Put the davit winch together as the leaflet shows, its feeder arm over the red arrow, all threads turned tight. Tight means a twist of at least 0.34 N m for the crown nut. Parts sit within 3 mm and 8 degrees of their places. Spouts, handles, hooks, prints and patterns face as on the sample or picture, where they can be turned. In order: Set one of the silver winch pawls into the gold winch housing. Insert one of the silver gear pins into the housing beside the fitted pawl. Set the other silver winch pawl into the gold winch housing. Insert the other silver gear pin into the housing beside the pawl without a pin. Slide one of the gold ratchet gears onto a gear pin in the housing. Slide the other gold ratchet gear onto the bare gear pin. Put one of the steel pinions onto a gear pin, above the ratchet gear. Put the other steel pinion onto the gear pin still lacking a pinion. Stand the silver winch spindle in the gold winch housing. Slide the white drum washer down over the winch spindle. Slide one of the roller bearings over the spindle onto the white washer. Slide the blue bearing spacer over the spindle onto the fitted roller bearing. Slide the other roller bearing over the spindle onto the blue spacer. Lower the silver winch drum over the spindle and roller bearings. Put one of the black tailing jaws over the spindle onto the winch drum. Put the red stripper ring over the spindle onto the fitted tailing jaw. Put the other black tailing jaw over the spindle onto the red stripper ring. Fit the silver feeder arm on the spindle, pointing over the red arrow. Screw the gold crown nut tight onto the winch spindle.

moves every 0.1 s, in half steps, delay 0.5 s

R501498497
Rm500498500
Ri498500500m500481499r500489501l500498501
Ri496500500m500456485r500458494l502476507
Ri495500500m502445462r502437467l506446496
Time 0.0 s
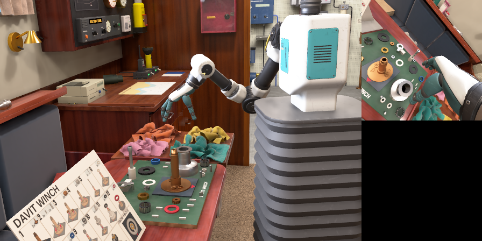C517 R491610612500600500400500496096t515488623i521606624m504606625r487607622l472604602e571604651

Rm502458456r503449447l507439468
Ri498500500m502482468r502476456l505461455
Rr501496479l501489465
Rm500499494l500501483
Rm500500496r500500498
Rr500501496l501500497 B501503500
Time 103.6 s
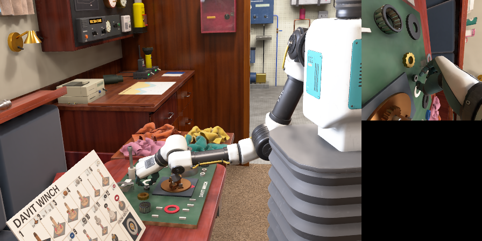C517 R458663577489581558402501480015t515526624i516568625m506543574r490540565l479539559e564613541

R502514499
R501510497
hold
hold
hold
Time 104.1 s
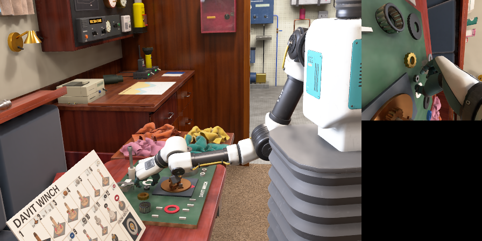C517 R458665577489581558402501480020t515522624i515571625m506543575r490540566l478539559e564613541

Rt501512500i501489500
hold
R502500499t501511500i501488500
Rt501504499i501494498m500500499r500500499
Rt501504498i501493497m500500497r500500497l501500497
Rt500507498i501492498
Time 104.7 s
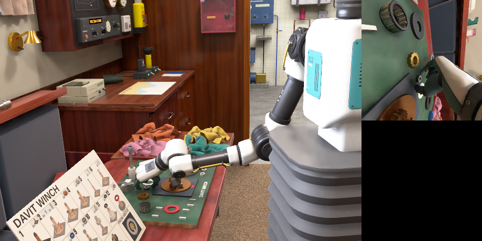C517 R458666577488581558402500480018t515524624i515570626m506543575r490540566l478539559e563613540

Ri501491499m500500497r500500497
Rt501507499i501492499m500500497r500500497l500500498
hold
Rm500500497r500501498l500501498
hold
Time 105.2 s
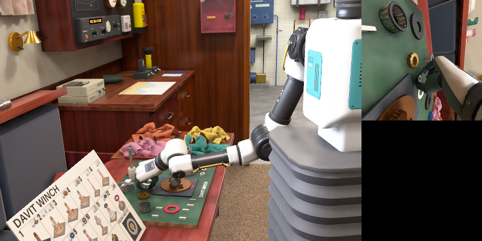C517 R458666577488581558402500480008t515531624i515564625m506544573r490540564l479539558e563613540

R503500501
R503492501m500500498r500501498l500501499
R503484501
R506474498500504500500i501493498
R511468495500508500500t500506498i501494498m500500501r500500501
R520464492500516500500l500499501
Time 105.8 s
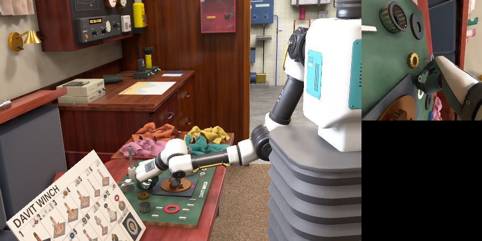C517 R458666577488581558402500480008t515531625i515564626m507544568r490541560l479540554e563613540

R528462490500522500500t500506499
R534462488501530502500
R536466487501536502500
R538472486500538500500
R538476486502538499500
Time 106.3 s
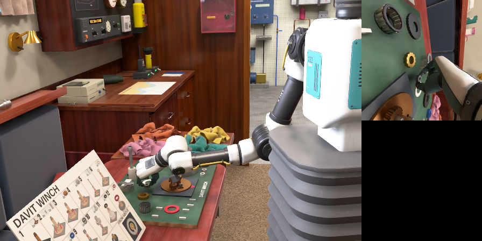C517 R459661577491581558401500483008t515530625i515564626m507544567r490542559l478541554e565613540

R538480488502536499500
R540482488502536499500
R544486486500536500500
R544492486500532500500
R542500487500526500500
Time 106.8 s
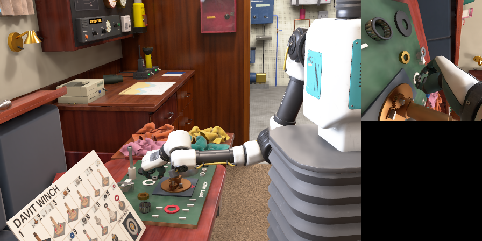C517 R469653574508581558401500514009t515530625i515564626m507544568r490542560l478540555e568615535

R535508490502520499500
R523514493502512499500
R511512495
R504506498500502500500
hold
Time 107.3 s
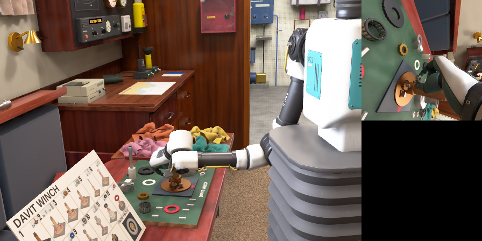C517 R479651571523581554408499540009t515530625i515564626m507544568r490542560l478540555e570616529

hold
hold
hold
hold
hold
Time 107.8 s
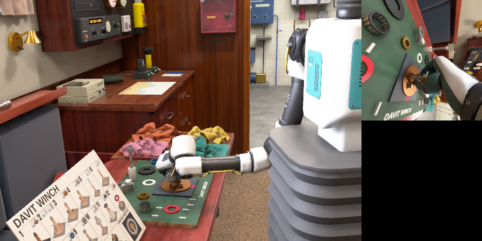C517 R484654570527581552412499547009t515530625i515564626m507544568r490542560l478540555e571617528

Rt501507498l501500500
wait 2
R501498497497500499500
R499500498497500497500
R499502498
R499504498499500498500
R501504497
R501506497
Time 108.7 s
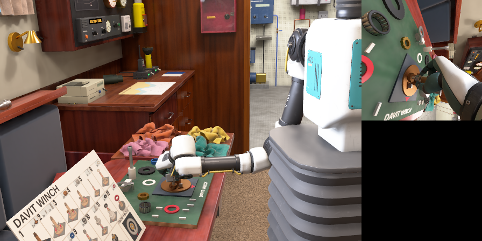C517 R484654570527581552412500547008t515531625i515564626m507544568r490542560l479540555e571617528

R502508499
R502508499
R500506500
R499506498
hold
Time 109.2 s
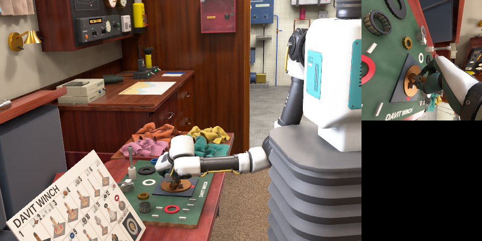C517 R483656570528581551412501547008t515531625i515564626m507544568r490542560l479540555e570616528

hold
hold
hold
R501498497
hold
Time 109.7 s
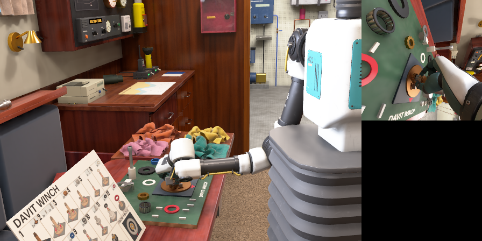C517 R483658570528581551412502547008t515531625i515564626m507544568r490542560l479540555e570616528

hold
R501498497500498500500t500503499i500497499
R501498497500496500500t501500500i500499500
Rt500498500i500502500
Rt500496500i500504500
Rt500492500i500508500m500500502r500500502l500500501
R499496498i500506500m500499503r500499503l500499502
R497492493500502500500t500496500m500500505r500498503l500499504
R493486488500504500500r500499503
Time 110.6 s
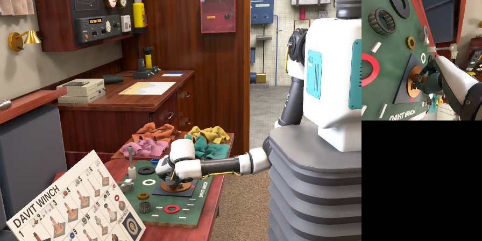C517 R483658570527581551411501545010t515530625i515565626m507544568r490542560l479540555e571617528

R490482482m499500503
R490478482i500499500r500500502l500500501
R488474488494498502500l500500501
R483472496491498504500
R480474510486498508500m500501501
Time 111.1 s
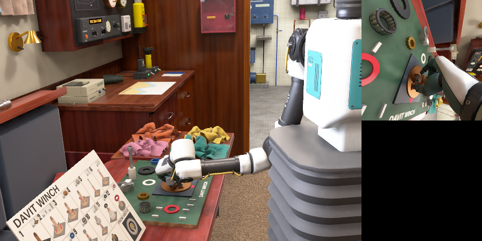C517 R483657569528581551411502546021t515522625i515572626m507543572r491540563l479539558e570616527

R477474518480496510500
R477476523480496510500
R477480523482496510500
R482486518488498507500
R486490512493498503500
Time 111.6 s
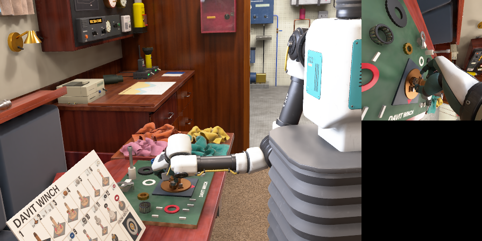C517 R479652567525585546411502546020t515522625i515571626m506543574r491540565l478539559e567616528

R493492505496500502500
R498496501
hold
hold
hold
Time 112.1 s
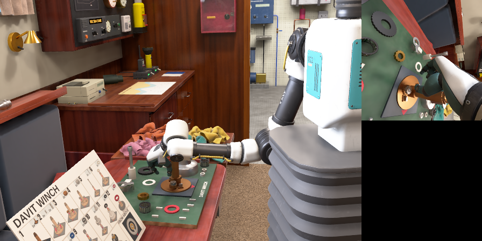C517 R473649572518592536410502543021t515522625i515571626m506544574r491540565l478539559e565614537

B500499500
B503491500
B508477501
B513463502
B515456503
B514458503
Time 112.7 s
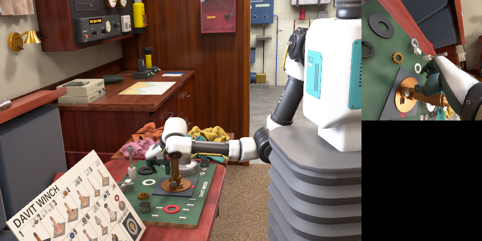C517 R473649572518592535410501543021t515522625i515571626m506544574r491540565l478539559e564614537

B511467502
B505484501
R508486482
hold
hold
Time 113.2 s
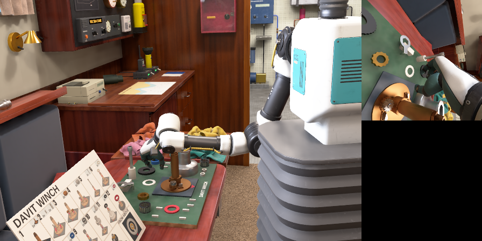C517 R463650593518592534409502542021t515522625i515571626m506544574r491540565l478539559e557614555

hold
hold
hold
hold
hold
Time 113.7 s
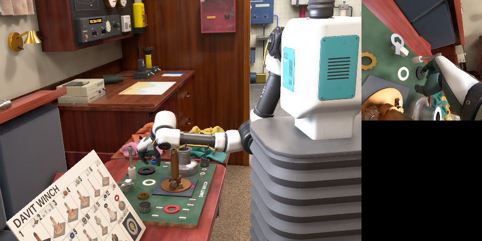C517 R464648591518592536409501542021t515522625i515571626m506544574r491540565l478539559e555614558

hold
hold
R508496508498500501500
R514496518494500502500
R519494535487498505500
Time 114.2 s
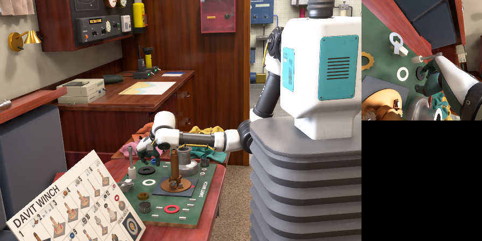C517 R463649593518592535409502542021t515522625i515571626m506544574r491540565l478539559e555614559

R517492547482496510500
R502490558475494513500
R482488560469494513500
R462488555465494515500
R449490545465492515500
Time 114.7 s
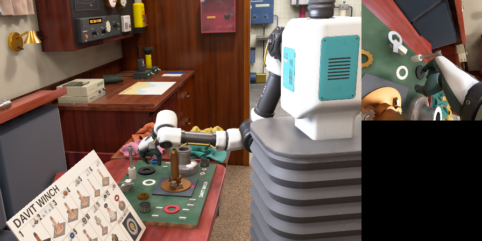C517 R465649596516594531409502542021t515522625i515571626m506544574r491540565l478539559e558613564

R440492538465492515500
R433494532465494515500
R426496525467494514500
R426500516470494512500
R436504498478496509500
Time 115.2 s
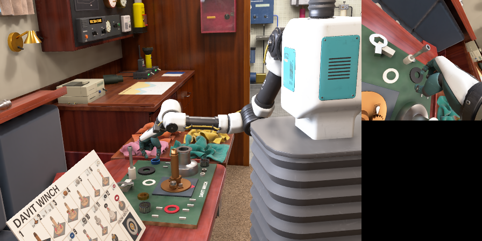C517 R457647610503600504406502535021t515522625i515571626m506544574r491540565l478539559e559604587

R453508485485498506500
R473508483
R492508490
R502504495500500500500
hold
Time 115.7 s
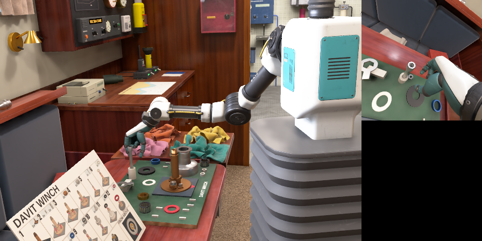C517 R441648614495598480405501531021t515522625i515571626m506544574r491540565l478539559e542596589

hold
hold
hold
hold
hold
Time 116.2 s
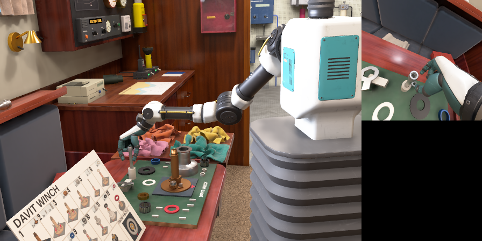C517 R437650612494597477405501530021t515522625i515571626m506544574r491540565l478539559e538595586

R504494498
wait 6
R504506498
R504518498
R503534497
R501544497
R501550497
R501550497
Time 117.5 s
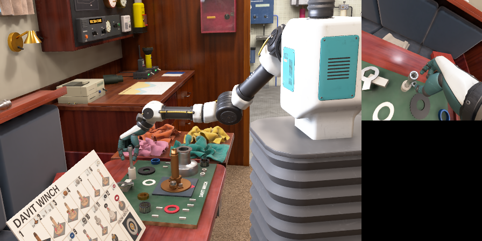C517 R438650612494597477405501531021t515522625i515571626m506544574r491540565l478539559e538595586

R501540497
R503526497
R504510498
hold
hold
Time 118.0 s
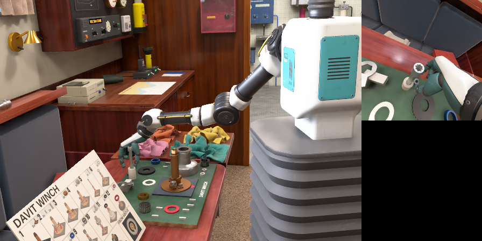C517 R438661612494597476405501530021t515522625i515571626m506544574r491540565l478539559e533594582

hold
Rt500513500i501487500
hold
Rt500511499i500493499
Rt500505498i500494498m500500499l500500499
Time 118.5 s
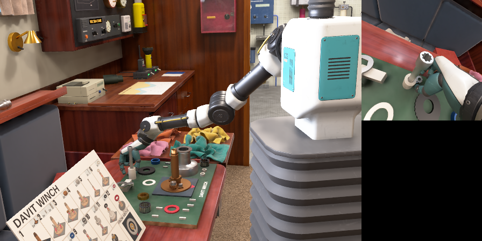C517 R437666612494597477405501530021t515522625i515571626m506544574r491540565l478539559e531593580

Rt500504498m500500497r500500497l501500497
Ri500493498
R507502495500500500500m500500497
Rm500500497r499500497l500501498
hold
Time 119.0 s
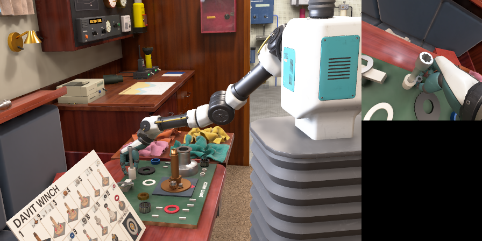C517 R437666612493597477405501530010t515529625i516564626m506544574r491540565l478539559e531593580

Ri501494498m500500497r500501498l500501498
hold
R507500497m500500497r500501499l500501499
R507492497
R508484499
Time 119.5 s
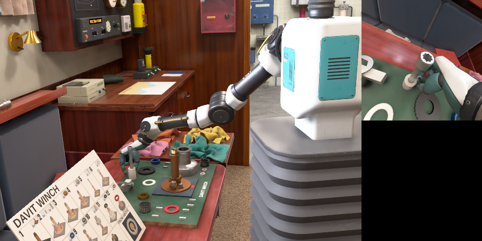C517 R437666612493597477405500530009t515530624i515564626m506544570r490540561l479540555e531593580

R512480504500502500500
R521480509500504500500i500496499r500501500
R539478501500510500500m500500501l501499500
R554474490500514500500
R570470475501518502500
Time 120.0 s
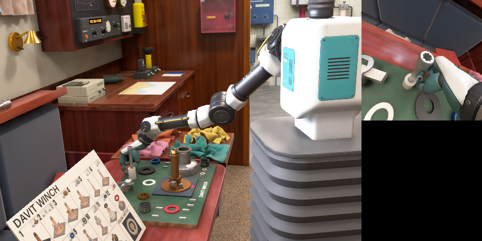C517 R438665612493597477405501530009t515529624i515563625m506544566r490541560l478541554e532594581

R579464465501524502500
R585466454499530503500
R586468451498532501500
R587474449498532501500t501505499i501495499
R588478446500532500500
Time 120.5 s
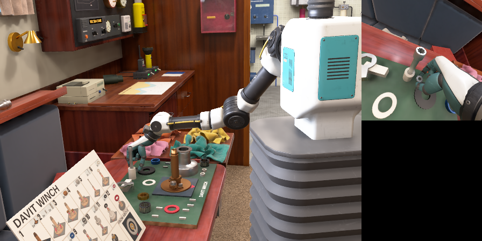C517 R448660612491597478408500539009t515529624i515563625m506544567r490542560l479540554e550601587

R592486444500530500500
R590492445500526500500t500505499m500500499r500500499
R581498451500520500500
R567502459500514500500
R544506471
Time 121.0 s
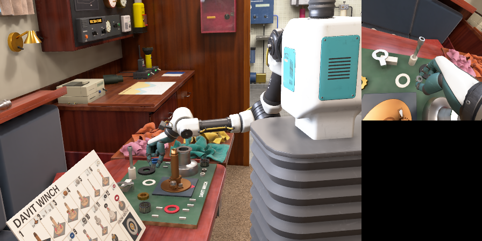C517 R471653598483597482424499564009t515529624i516563625m506544567r490542560l479540554e577605589

R524508484t500504499
R508508492i500496499m500500501
Rr500500501
Rl500500501
R499498498500502500500m500500501
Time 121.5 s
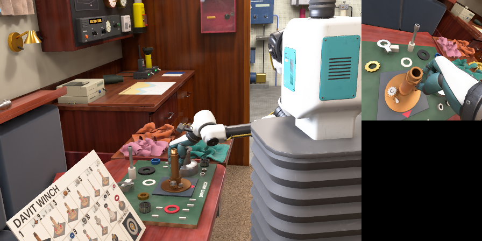C517 R487653589480597484433498574009t515530624i516563625m506544566r490541559l479540554e594607582

hold
hold
hold
hold
R497498497
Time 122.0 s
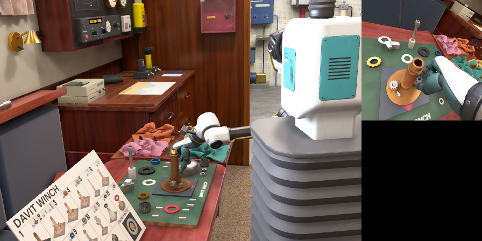C517 R488654588480597484433499574009t515529624i515563625m506544567r490541560l479540555e595608581

R495500498
hold
hold
hold
hold
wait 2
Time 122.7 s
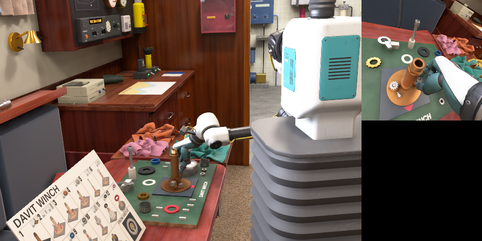C517 R488654588480597484433499574009t515529624i515563625m506544568r490541560l479540555e595608580

R499498498497500499500
R500500500497500497500
R500504500
R500506500499500498500
R499508498
R499508498
R499510498
R499510498
hold
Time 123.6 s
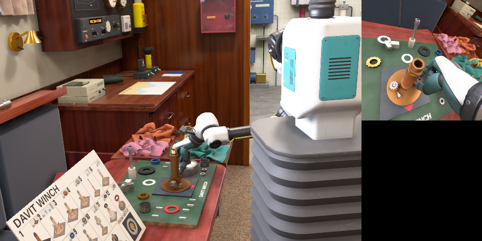C517 R488655589482597483433501574009t515529624i515563625m506544568r490541560l479540555e594608581

hold
hold
R499498498500498500500t500503499i500497499
R499498498500496500500t500501500i500499500
Rt500499500i500501500
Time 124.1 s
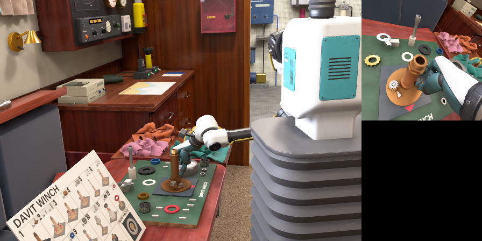C517 R488658589482597482433501574009t515529624i515563625m506544568r490541560l479540555e594609580

R499498498500498500500t500497500i500503500
Rt500495500i500505500
R499496498t500494500i500506500m500500502r500500502l500500502
R503488501500502500500t500496500m500499504r500498503
R505478502500504500500r500498503
R506468504m500499503r500499503l500500502
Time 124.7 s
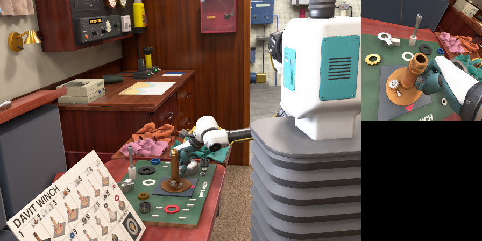C517 R488658589482597482432501573011t515528624i515565626m506544568r490541560l479540555e594608581

R503460507502500499500m500500502
R492448508503496497500m500500502l500500502
R481436506507490495500r500500502
R462420507510484494500m500501501l501499501
R449414508512480493500
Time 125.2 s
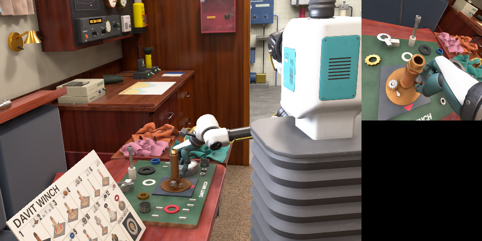C517 R489656589482597482433501574019t515523624i515571625m506543571r491540563l478540557e595606583

R442418507512482493500
R444432506510486494500m500500501
R456454503507490495500
R470474502
R487488499
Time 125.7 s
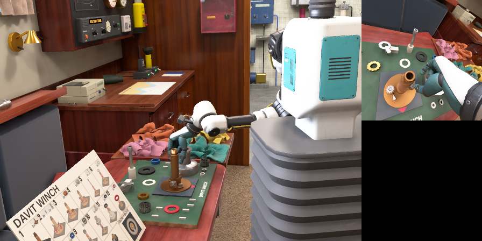C517 R484641592486598486427500569020t515523624i515571625m506543574r490540566l479539559e587601594

R496494500
hold
hold
hold
B496501500
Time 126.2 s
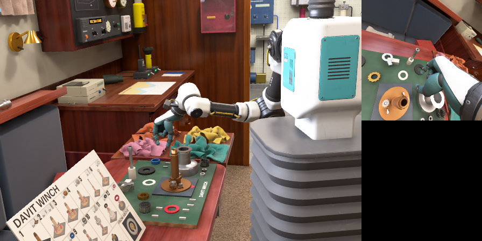C517 R474629594492599491421499561020t515523624i515571625m507544574r491540566l479539559e575601595

B484503499
B471506498
B465508498
B472507499
B486503499
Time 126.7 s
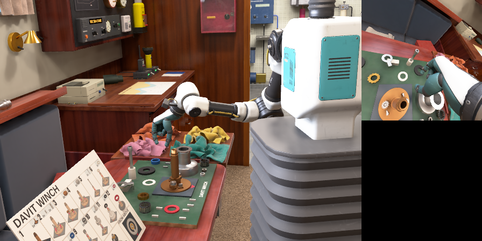C517 R474629594492599491421499562020t515523624i515571625m507544574r491540566l479539559e576601595

hold
hold
hold
hold
hold
